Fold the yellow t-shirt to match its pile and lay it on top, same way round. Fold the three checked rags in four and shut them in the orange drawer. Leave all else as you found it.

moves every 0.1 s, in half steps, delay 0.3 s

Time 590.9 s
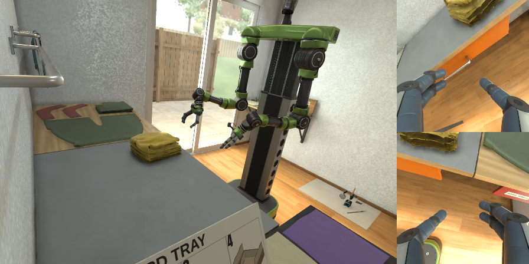C521 R491619604452580464422480559060t500461646i512538647m488538647e588582653 L549623533435559452488554583060t500539645i512462647m488462647e669581574

done
